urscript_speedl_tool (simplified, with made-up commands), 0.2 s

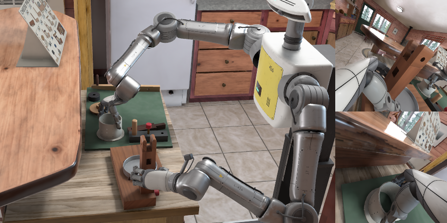R -195 1081 1686, 0 100 0, -69 0 72, 94, tips 10 -3 135, 25 108 136, 6 107 135, -11 105 131. L -16 1027 1299, -21 42 88, 97 1 22, 72, tips 11 -7 134, 25 -95 135, 6 -95 135, -12 -96 131. Base. Camera 1163, 3 52 86, 100 -5 0

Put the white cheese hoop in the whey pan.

right: speedl(in_tool([0.000, -0.003, -0.082, 0.01, 0.03, -0.04]), a=5)
right: rq_move(63)
right: set_thumb([-0.001, 0.002, -0.004])
right: set_index([0.000, 0.000, 0.000])
right: set_middle([0.000, 0.000, 0.000])
right: set_ring([0.000, -0.013, 0.000])
left: speedl(in_tool([0.000, 0.000, 0.000, 0.00, 0.00, 0.00]), a=5)
left: rq_move(78)
left: set_thumb([0.000, 0.000, 0.000])
left: set_index([0.000, 0.000, 0.000])
left: set_middle([0.000, 0.000, 0.000])
left: set_ring([0.000, 0.000, 0.000])
set_base([0.000, 0.000, 0.00])
